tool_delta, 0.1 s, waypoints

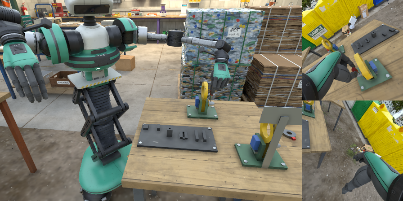R -340 235 502, 0 100 0, 62 0 -79, 96, tips 15 -12 123, 21 106 124, 4 106 125, -13 107 122, -28 104 102. L 294 405 818, -14 99 1, 11 0 99, 3, tips 16 -35 125, 17 -60 126, 7 -45 63, -10 -43 56, -22 -42 51. Base. Camera 537, -1 49 87, 100 1 0

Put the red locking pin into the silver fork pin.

R500500500 L498501507501499500498t502485495i502515495m500501501r500500500l501501501 B500500500
